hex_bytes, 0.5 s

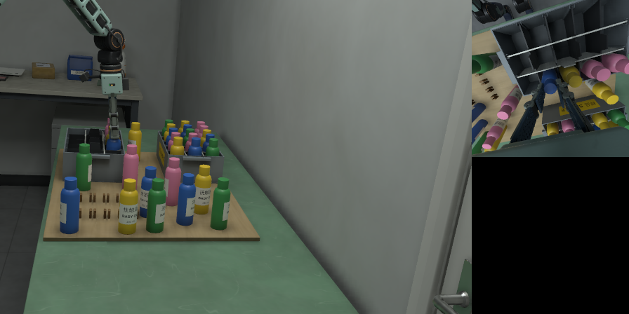R -330 457 1730, 10 99 3, -23 0 97, 28. Base. Camera 609, 3 28 96, 99 -11 0

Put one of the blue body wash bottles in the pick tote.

7FC8017FC800800800B97800800800
